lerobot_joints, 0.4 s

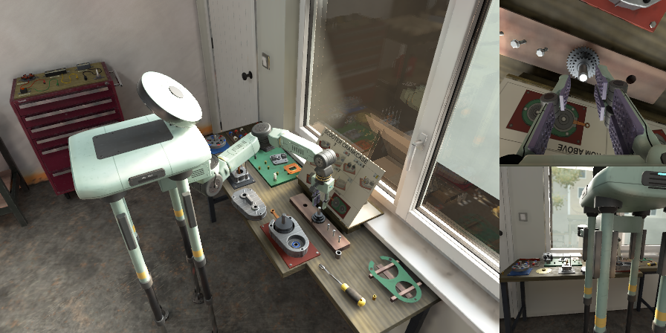R joints -23 101 83 100 78 95 82, 670 -235 123, 0 0 -100, -34 94 0, 31. Torso joints 590. Base. Camera -80 -1151 1209, 33 73 -60, 90 -44 -4
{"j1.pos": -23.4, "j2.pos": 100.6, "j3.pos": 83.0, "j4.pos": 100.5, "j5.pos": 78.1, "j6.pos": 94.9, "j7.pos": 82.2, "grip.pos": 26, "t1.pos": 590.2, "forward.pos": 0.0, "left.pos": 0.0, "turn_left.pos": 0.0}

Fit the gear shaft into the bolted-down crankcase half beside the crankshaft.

{"j1.pos": -23.6, "j2.pos": 98.5, "j3.pos": 85.5, "j4.pos": 101.7, "j5.pos": 80.6, "j6.pos": 92.6, "j7.pos": 81.7, "grip.pos": 23, "t1.pos": 590.2, "forward.pos": 0.0, "left.pos": 0.1, "turn_left.pos": 0.0}
